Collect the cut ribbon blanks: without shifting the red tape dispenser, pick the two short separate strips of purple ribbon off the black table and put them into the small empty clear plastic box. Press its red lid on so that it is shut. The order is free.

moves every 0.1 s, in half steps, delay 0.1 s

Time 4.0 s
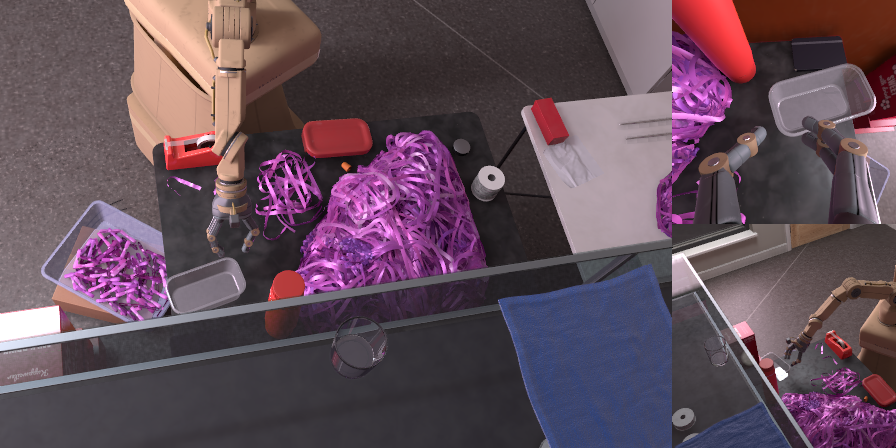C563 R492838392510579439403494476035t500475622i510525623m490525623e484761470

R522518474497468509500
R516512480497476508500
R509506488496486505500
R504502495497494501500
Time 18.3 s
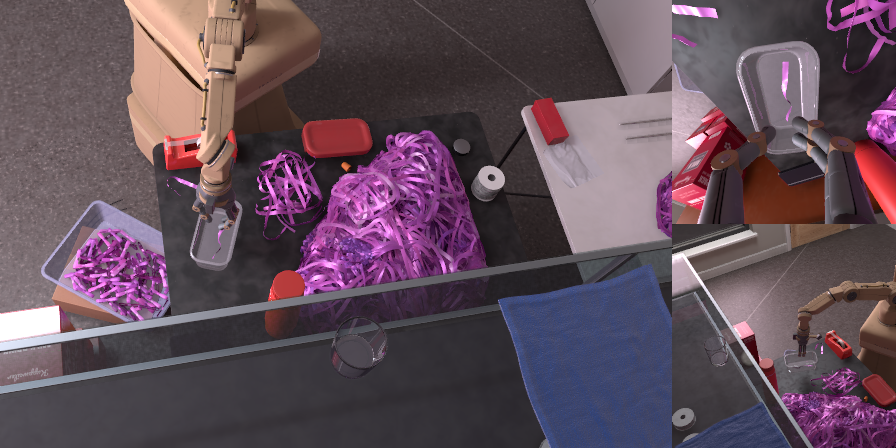C563 R479838412500599488598497479022t500481623i510518623m490518623e480764469

R439494563515484499500
R428494574517482500500
R427494577518480502500
R426496579518480502500
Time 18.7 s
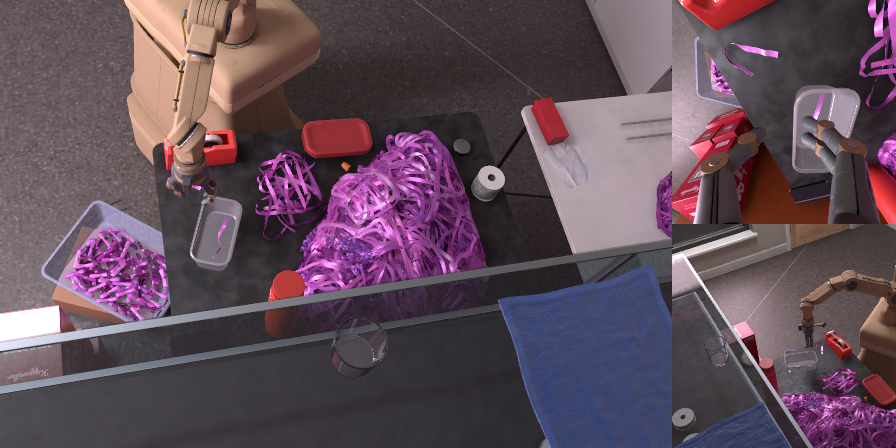C563 R464836427502600499600498493035t500475622i510525623m490525623e472755474

R430506574518482502500
R447534557516486504500
R465560538510490502500
R482558519506494502500
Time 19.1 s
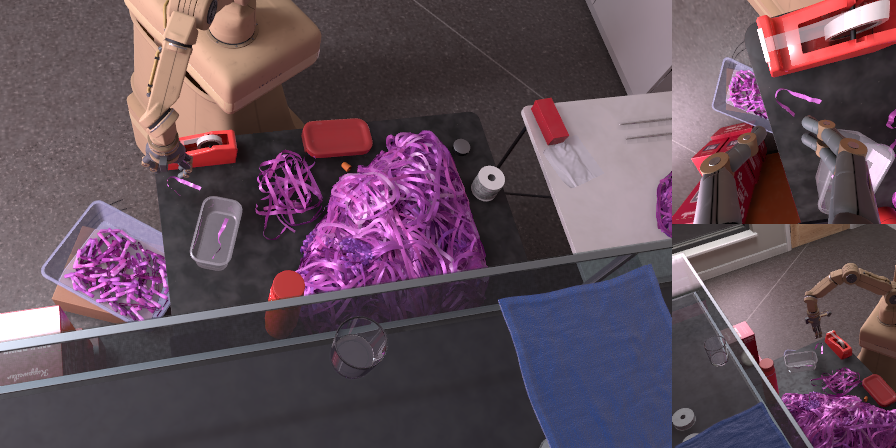C563 R452843441500600509600499504035t500475622i510525623m490525623e465755475

R494542504
R500522500
hold
hold
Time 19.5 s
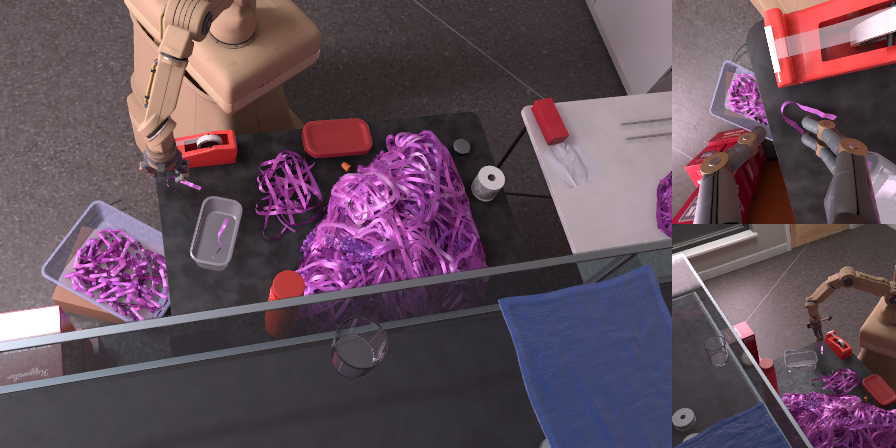C563 R451849441499599510600500505035t500475622i510525623m490525623e464758474

hold
R501504498498494499500t500506500i500495500m500495500
R501512498498486499500
R503520497496478499500t500506500i500495500m500495500
R504524495494470500500t500506500i500495500m500495500
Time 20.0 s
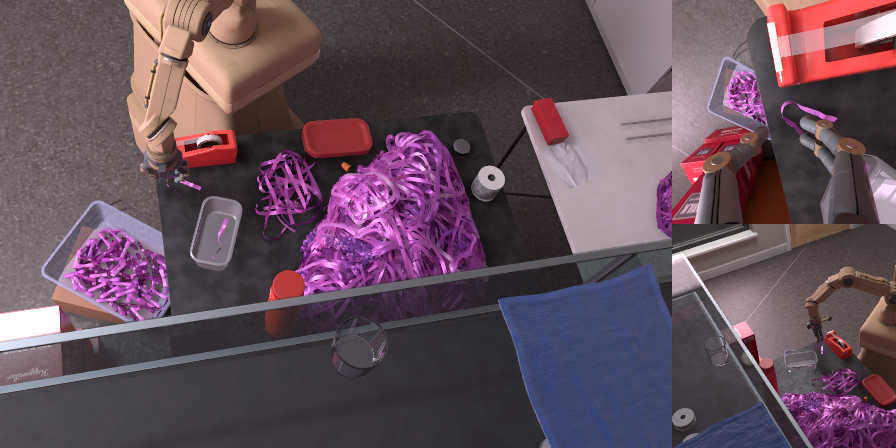C563 R451851441499600509599500512027t500479622i510521623m490521623e464759473

R503528497496470500500t500506500i500495500m500495500
R503530499496474499500t500506500i500495500m500495500
R503526499496484499500t500506500i500494500m500495500
R500522500t500506500i500494500m500495500
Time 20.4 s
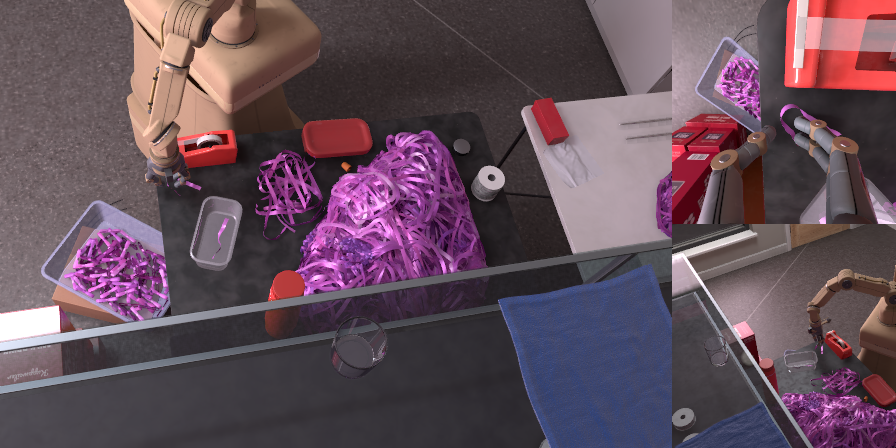C563 R452857441498600505595500532015t500486622i510516623m490516623e464762472

R501514498500498500500t500506500i500494500m500495500
Rt500506500i500494500m500495500
Rt500506500i500494500m500495500
Ri500494500m500495500
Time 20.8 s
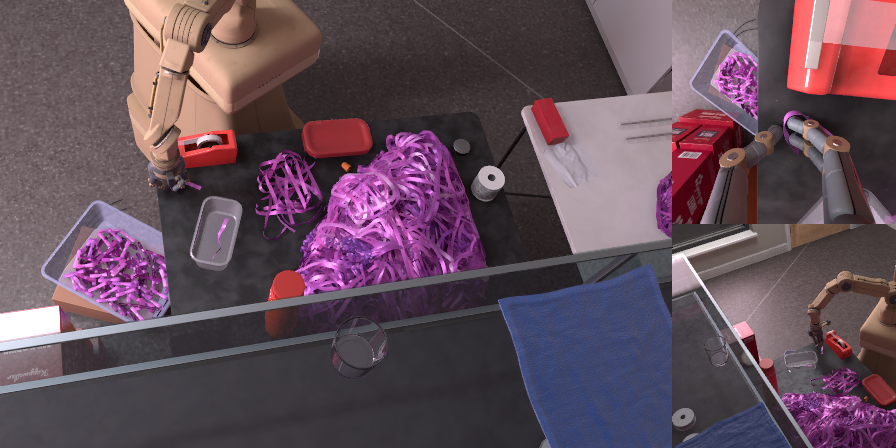C563 R452860440498600505594500534002t500493623i510509624m490510623e464764472

Rt500506500i500494500m500495500
Ri500494500m500495500
Ri500493499m500495500
Rm500494500
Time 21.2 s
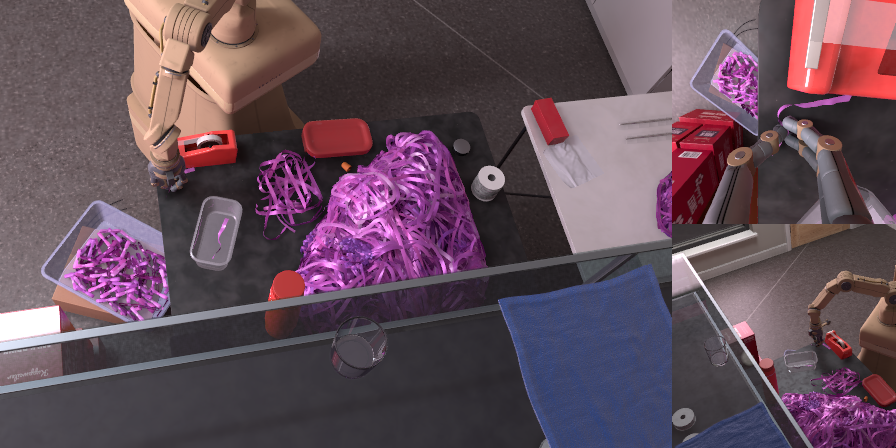C563 R452859440498600505594500534000t500497624i510505625m490506624e464763472

R500498500m500493499
R500494500t500506497m500496498
R500482500i500494498
R500468500
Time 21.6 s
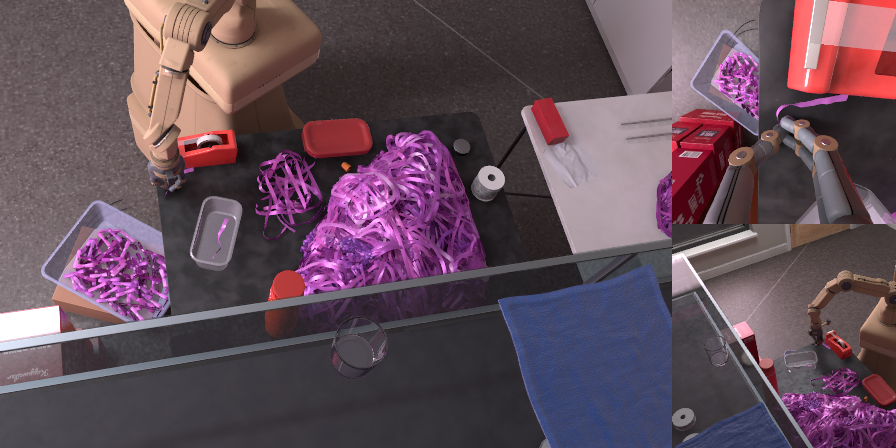C563 R452858441498600505594500534000t500497624i510503625m490504624e464762472

R501442498
R503418499t500505498
R502404501
R503400497500502500500
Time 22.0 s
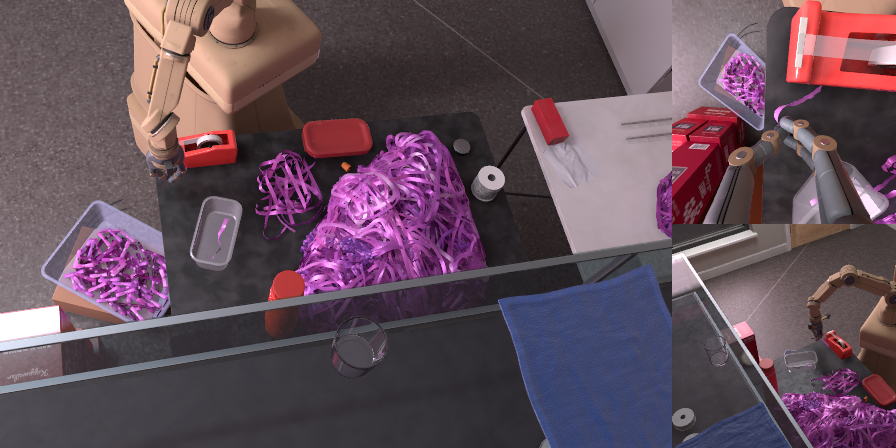C563 R452843440498600505594500534000t500497623i510503625m490505624e466751478

R516408480496504499500
R531422462492508497500
R549450443487512495500
R562478429482516496500
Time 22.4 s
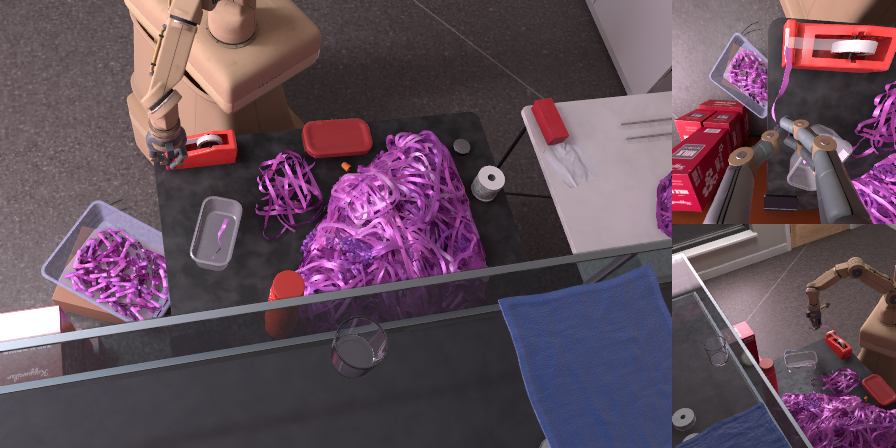C563 R457824435500600500596501529000t500497623i510503625m490505624e470745481

R567494422481516495500
R568500420481516495500
R569502421480518497500
R569502421478518496500
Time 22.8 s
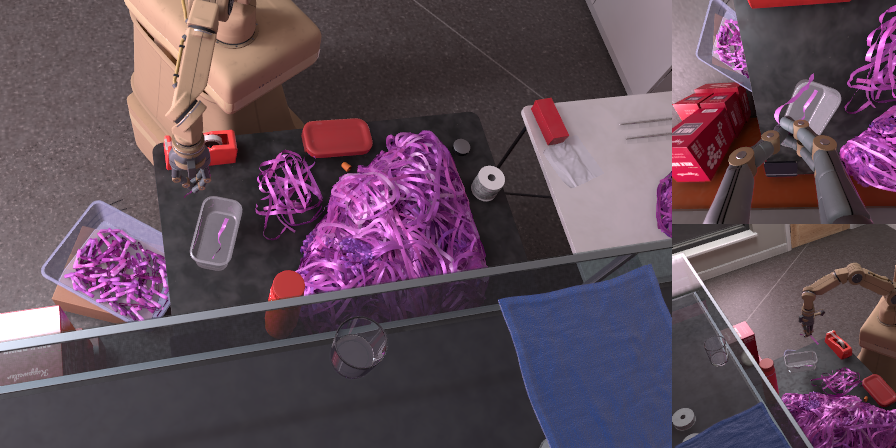C563 R471823418501599486599501517000t500497623i510503625m490505624e477751475

R566502424478516496500
R560502430480514497500
R545502446485512499500
R528502465490508498500
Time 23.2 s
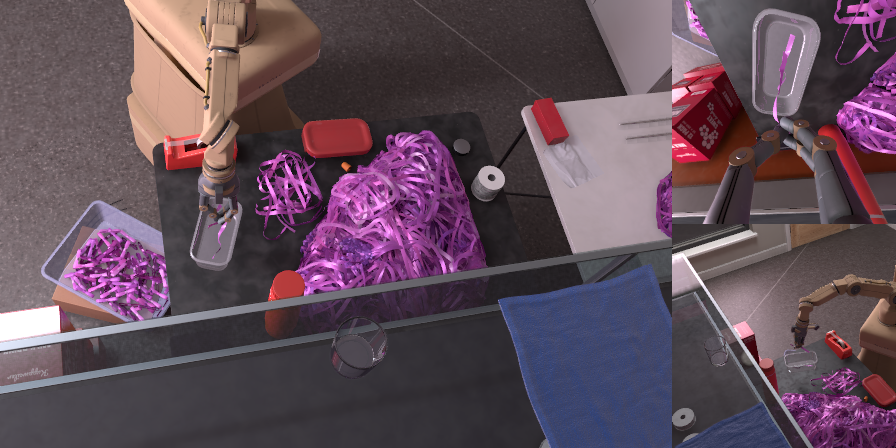C563 R485823402500596472600501505000t500497623i510503625m490505624e483761470

R513500483
R505500493
hold
hold
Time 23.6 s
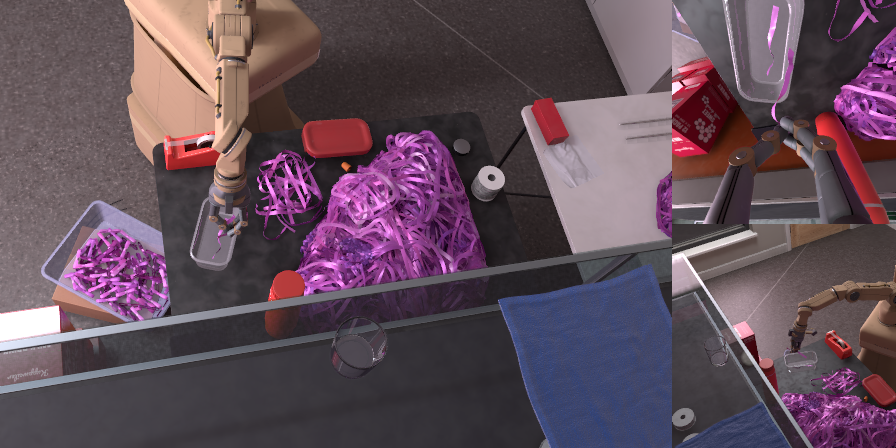C563 R488823399500595469600501503000t500497623i510503625m490505624e484763469

hold
hold
hold
R493512508502500501500
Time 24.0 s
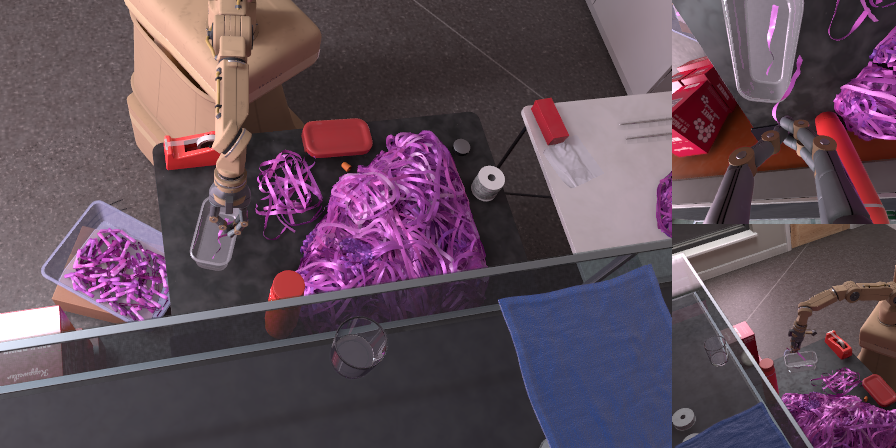C563 R488823399500595469600501503000t500497623i510503625m490505624e484763469

R483528517504500500500
R474544529506500500500
R470558536508500501500
R475566527508500501500
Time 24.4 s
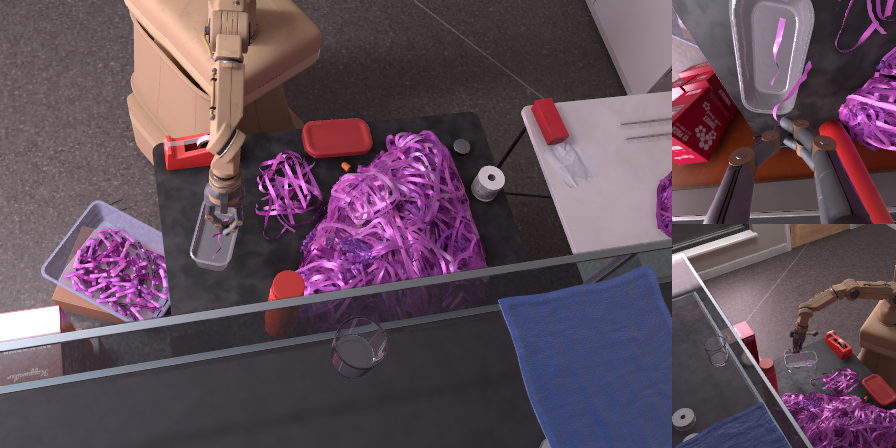C563 R483831404500596473600501503000t500497623i510503625m490505624e482760470

R486568516
R495570509
R497566501502500501500
R500554500
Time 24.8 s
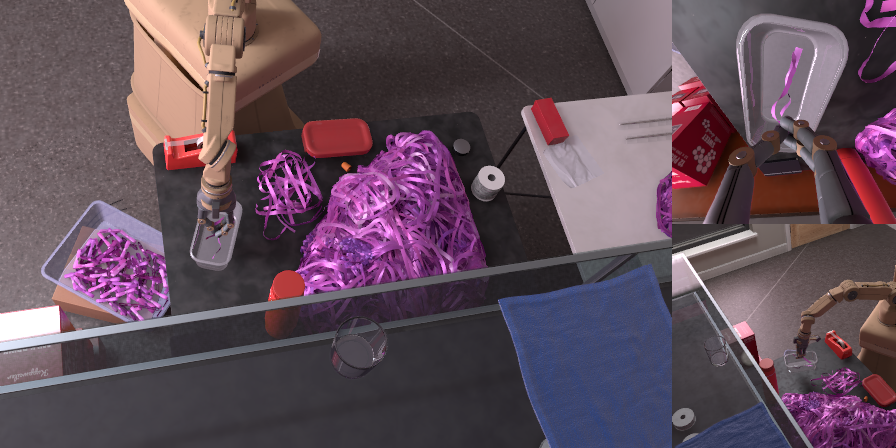C563 R480846407500597476600501503000t500497623i510503625m490505624e481768468

R500540500
R501522498
hold
R500500500
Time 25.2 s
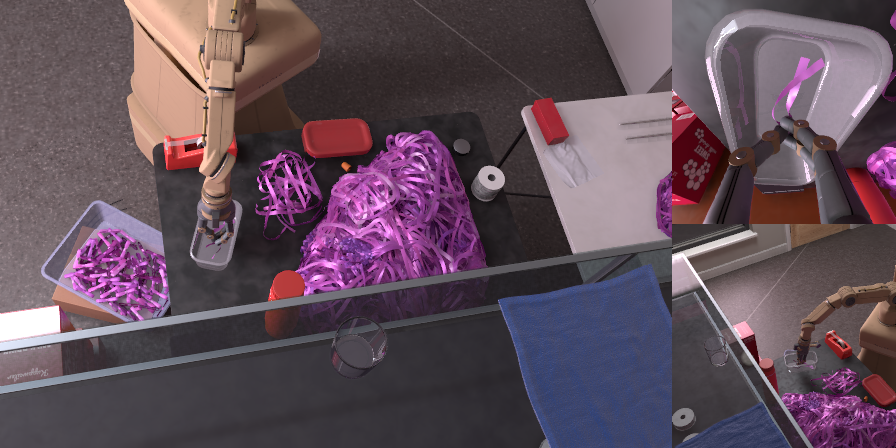C563 R480854407500597476600501503000t500497623i510503625m490505624e481772467

hold
Ri500495497
R500492500t500501499i500499498m500499499
R500480500t500493499i500505498m500505499
R500454500t500489499i500510498m500508499
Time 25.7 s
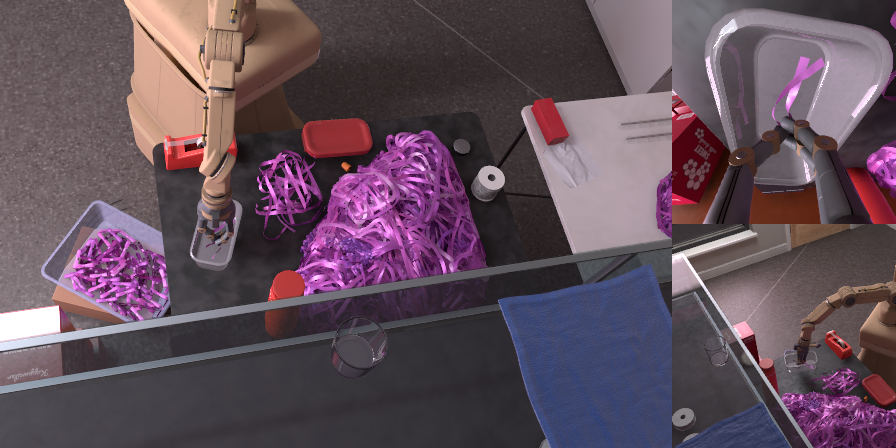C563 R480852407500597476600501503000t500497623i510504625m490505624e481770467

R500432500t500488499i500510499m500509500
R500438500t500493500m500506501
R501458498t500497500m500503500
R501480498i500501500
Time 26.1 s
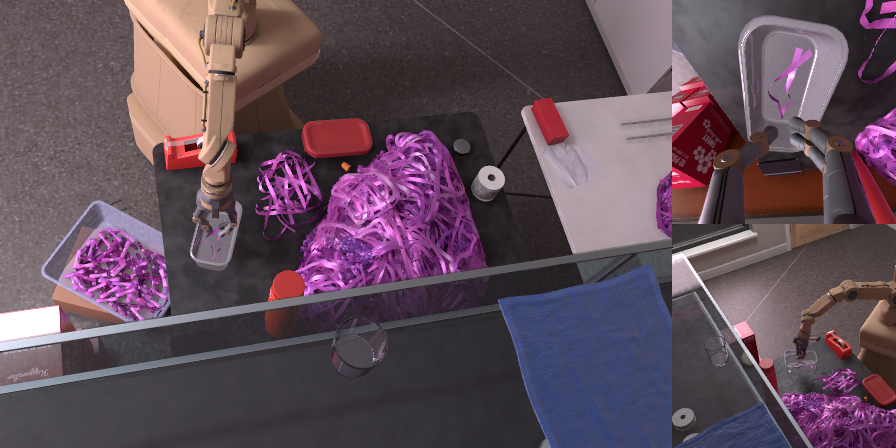C563 R480840407500597476600501503013t500486622i510513623m490513623e481762469

hold
R500500500
hold
R502500501t500497500i500503500m500503500
R509500510500506500500t500491500i500508500m500508500
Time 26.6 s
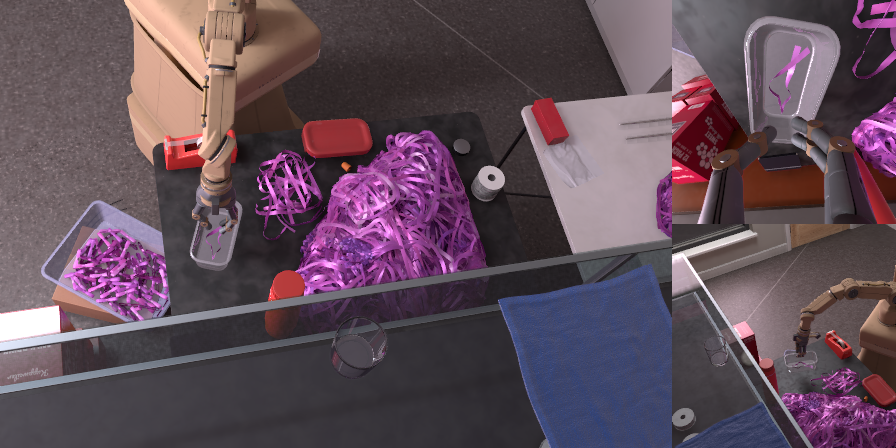C563 R481838407500597476600501503015t500485622i510514623m490514623e481762470

R520498522500512500500t500486500i500514500m500513500
R537496539501520498500t500483500i500517500m500517500
R552496555501530498500t500482500i500518500m500519500
R560496563502536501500t500482500i500519500m500519500
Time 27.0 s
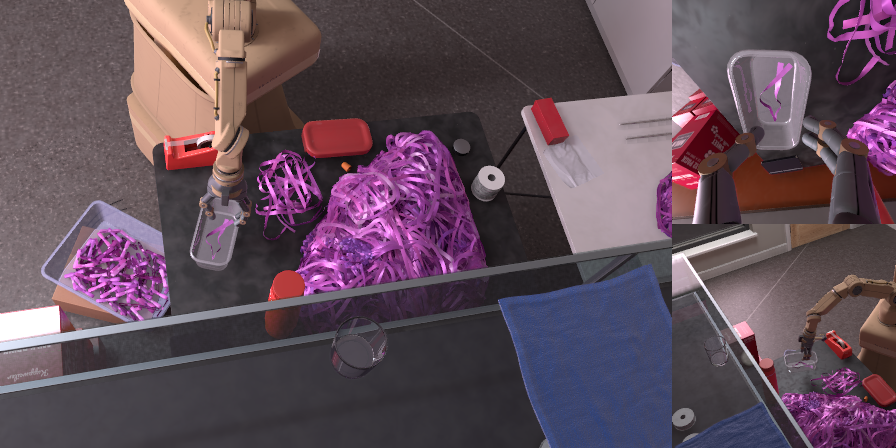C563 R488837416496597476599501487049t500467623i510531623m490531623e486754474

R563496566503536499500t500482500i500519500m500519500
R562494568503536499500t500481500i500519500m500519500
R562494568503538499500t500484500i500517500m500519500
R562496568503538499500t500488500i500514499m500514499
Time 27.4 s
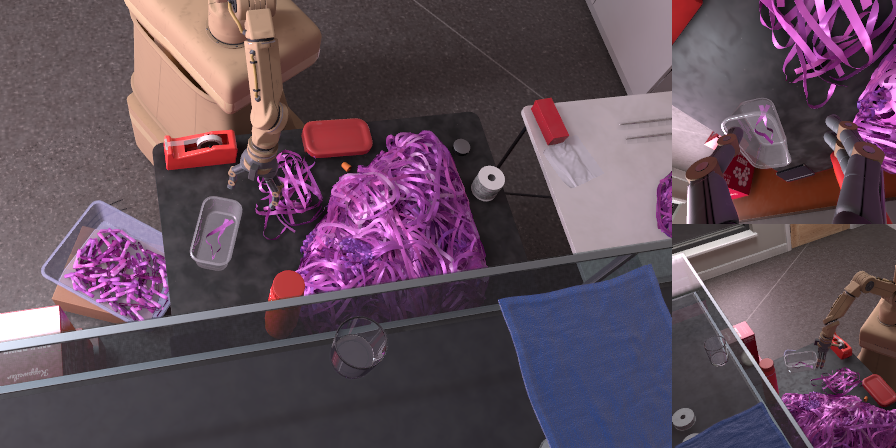C563 R502836431490597479591501460096t500445623i510554624m490555624e495746481

R563496566503536499500t500493499
R563496566503536497500t500495500
R562496568503538497500m500501500
R562496568503538499500
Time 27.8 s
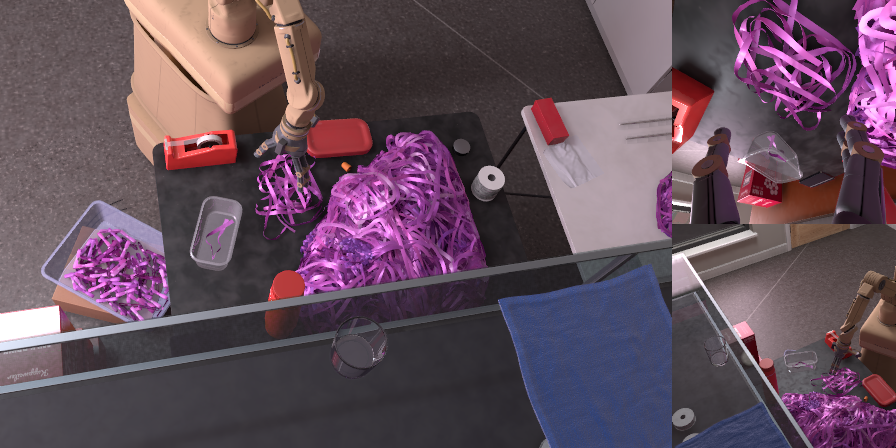C563 R516835446485597483576500435106t500436623i510562623m490562623e503743488

R563496566503538499500
R563496566503538497500
R562494568501538496500
R562494568501538496500
